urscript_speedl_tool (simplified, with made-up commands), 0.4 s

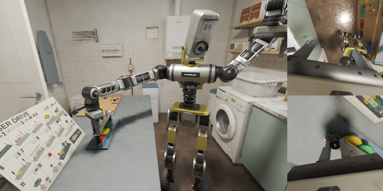R -267 403 647, 0 100 0, -70 0 71, 26. L 562 42 674, 0 100 0, -92 0 40, 110. Base. Camera 507, -1 32 95, 100 3 0

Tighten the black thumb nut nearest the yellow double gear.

right: speedl(in_tool([0.000, 0.000, 0.000, -0.01, -0.01, 2.06]), a=5)
right: rq_move(255)
left: speedl(in_tool([0.000, 0.000, 0.000, 0.00, 0.00, 0.00]), a=5)
left: rq_move(0)
set_base([0.000, 0.000, 0.000])
